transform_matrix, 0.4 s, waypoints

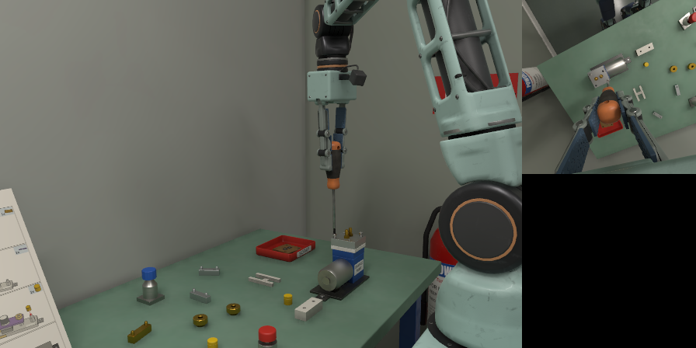R 395 -267 272, 0 -1 -100, 17 99 -1, 30. Base. Camera -69 605 402, 59 -79 -16, -80 -60 -2
matrix: -0.986 0.165 -0.001 0.395 0.165 0.986 -0.007 -0.267 0.000 -0.007 -1.000 0.272; gripper: 0.030
base: 0.000 0.000 0.000

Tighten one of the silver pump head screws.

matrix: -0.999 -0.043 0.000 0.394 -0.043 0.999 -0.007 -0.266 0.001 -0.007 -1.000 0.275; gripper: 0.021
